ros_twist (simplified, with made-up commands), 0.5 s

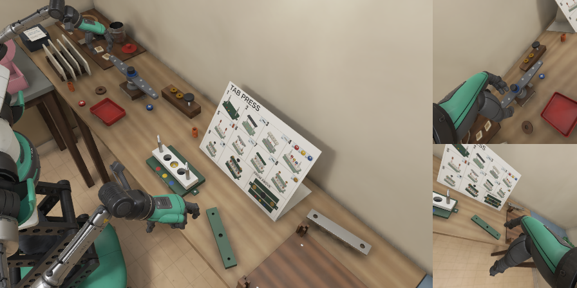R 445 -411 259, 0 0 -100, 100 -2 0, 96, tips 15 -12 123, 24 103 125, 6 106 125, -10 40 67, -21 39 59. L 437 411 257, 0 0 -100, -100 -1 0, 37, tips 15 -20 124, 24 -73 126, 7 -73 126, -10 -40 66, -22 -39 60. Base. Camera 376 -839 1064, 26 59 -77, 91 -41 0

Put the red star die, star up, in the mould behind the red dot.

right_twist: {linear: {x: 0.083, y: 0.110, z: 0.009}, angular: {x: -0.07, y: 0.06, z: -0.05}}
right_gripper: {position: 0.096}
right_thumb: {thumb_x: 0.000, thumb_y: 0.000, thumb_z: 0.000}
right_index: {index_x: 0.000, index_y: 0.000, index_z: 0.000}
right_middle: {middle_x: 0.000, middle_y: 0.000, middle_z: 0.000}
right_ring: {ring_x: 0.000, ring_y: 0.000, ring_z: 0.000}
right_little: {little_x: 0.000, little_y: 0.000, little_z: 0.000}
left_twist: {linear: {x: 0.000, y: 0.000, z: 0.000}, angular: {x: 0.00, y: 0.00, z: 0.00}}
left_gripper: {position: 0.037}
left_thumb: {thumb_x: 0.000, thumb_y: 0.000, thumb_z: 0.000}
left_index: {index_x: 0.000, index_y: 0.000, index_z: 0.000}
left_middle: {middle_x: 0.000, middle_y: 0.000, middle_z: 0.000}
left_ring: {ring_x: 0.000, ring_y: 0.000, ring_z: 0.000}
left_little: {little_x: 0.000, little_y: 0.000, little_z: 0.000}
cmd_vel: {linear: {x: 0.000, y: 0.000}, angular: {z: 0.000}}
